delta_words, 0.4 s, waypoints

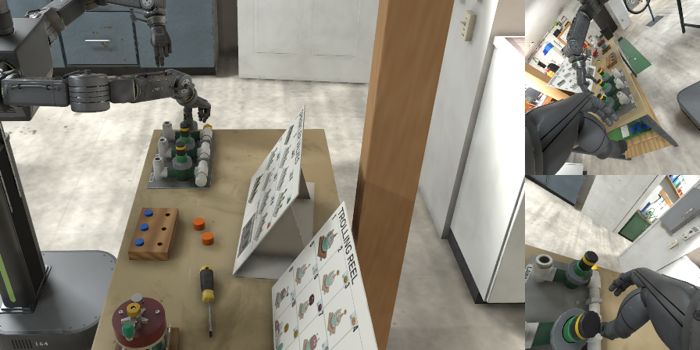R -205 875 1566, -2 100 -2, 53 2 84, 50, tips 8 10 104, 20 72 105, 5 73 105, -8 34 56, -18 33 50. L -356 792 1858, 1 100 0, -29 0 96, 31, tips 13 -17 105, 20 -61 105, 6 -61 105, -9 -34 55, -18 -32 50. Base. Camera 995, 0 56 83, 100 -1 0

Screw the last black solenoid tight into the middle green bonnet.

R left 35 near 5 tipaway 0 open 5t507495500i500500500m500500500r500500499l500500500 L left 1 up 1 away 1 tipaway 0t500500500i500501500m500500500r500500499l500500500 B500500500
